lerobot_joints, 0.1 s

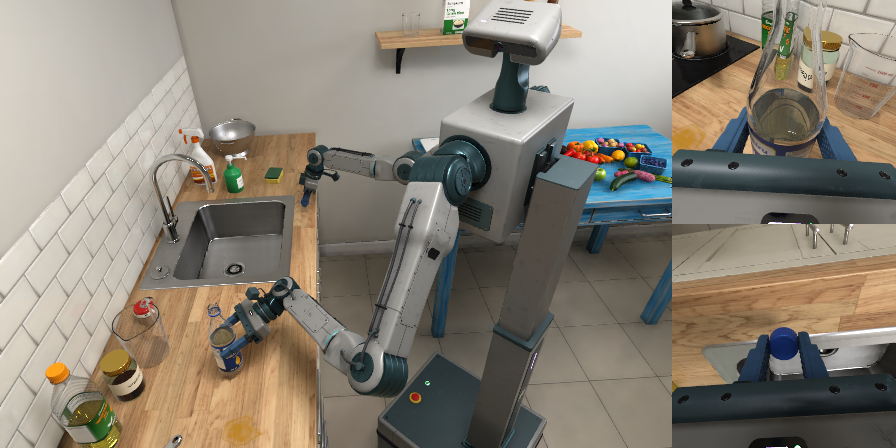R joints 50 -17 37 0 -72 -32, 787 14 63, 24 23 -94, -69 73 0, 30. L joints -20 48 107 -25 -82 96, 409 669 122, 29 89 -35, 95 -31 1, 65. Torso joints 938. Camera -320 962 1008, 57 -57 -59, -73 -68 -5
{"right_j1.pos": 50.3, "right_j2.pos": -16.7, "right_j3.pos": 37.0, "right_j4.pos": -0.5, "right_j5.pos": -71.8, "right_j6.pos": -31.7, "right_grip.pos": 28, "left_j1.pos": -19.7, "left_j2.pos": 48.0, "left_j3.pos": 107.0, "left_j4.pos": -25.3, "left_j5.pos": -82.2, "left_j6.pos": 96.4, "left_grip.pos": 60, "t1.pos": 937.7}

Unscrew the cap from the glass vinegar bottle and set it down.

{"right_j1.pos": 48.2, "right_j2.pos": -17.5, "right_j3.pos": 36.2, "right_j4.pos": -3.0, "right_j5.pos": -67.4, "right_j6.pos": -25.7, "right_grip.pos": 0, "left_j1.pos": -22.1, "left_j2.pos": 55.7, "left_j3.pos": 101.8, "left_j4.pos": -17.2, "left_j5.pos": -88.2, "left_j6.pos": 106.0, "left_grip.pos": 50, "t1.pos": 937.9}
